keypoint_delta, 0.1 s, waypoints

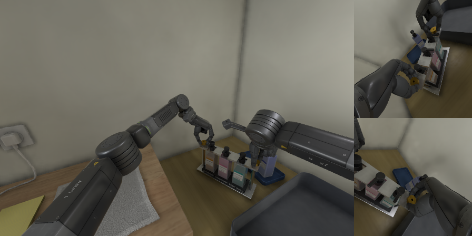R 268 369 398, 0 100 1, 65 -1 76, 18, tips 16 29 124, 22 63 125, 4 62 124, -10 43 56, -22 42 51. L 100 367 544, 0 100 -1, -99 0 -10, 18, tips 16 -31 124, 24 -63 125, 6 -65 125, -10 -43 56, -22 -42 51. Base. Head 25 14. Camera 1293, -3 40 92, 100 7 0

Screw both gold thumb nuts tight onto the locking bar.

R501500501510500511490500487t505524491i500486495m501489496r500500500l501499501 L501500501514500501484500498t498477490i499510496m500512494r500500500l501501500 B500500500 E499500
